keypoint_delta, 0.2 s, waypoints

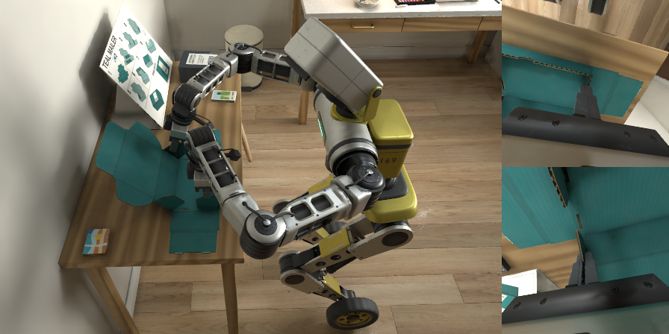R -248 924 944, -32 95 -1, 2 -1 -100, 2. L -126 908 741, -1 100 0, 4 0 -100, 0. Base. Camera 985, 0 73 68, 100 0 0

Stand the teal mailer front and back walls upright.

R527510501467487493468487502 L500507500502500494502500503 B500500500
